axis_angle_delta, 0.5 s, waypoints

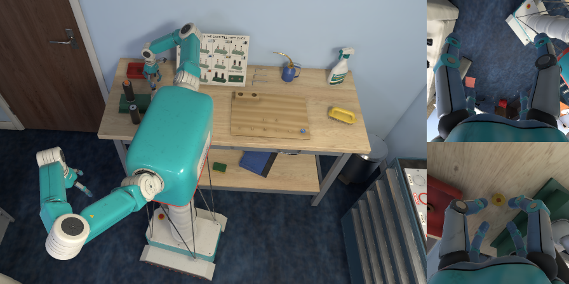R 347 -590 78, 0 0 -100, 0 100 0, 48, tips 0 -30 123, 30 0 123, 0 31 123, -31 0 123. L 291 307 391, 0 1 -100, 1 -100 -1, 126, tips 0 73 123, 73 0 123, 0 -73 123, -73 0 123. Base. Camera -326 734 1552, 12 -55 -83, -97 -26 3

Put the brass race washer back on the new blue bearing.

right position: 0.0 0.0 -2.4; rotation: -0.81 -0.58 -0.13 0.2; gripper: 4.7; index: 0.0 0.0 0.0; middle: 0.0 0.0 0.0; ring: 0.0 0.0 0.0
left position: 0.0 0.0 0.0
base: 0.0 0.0 0.0
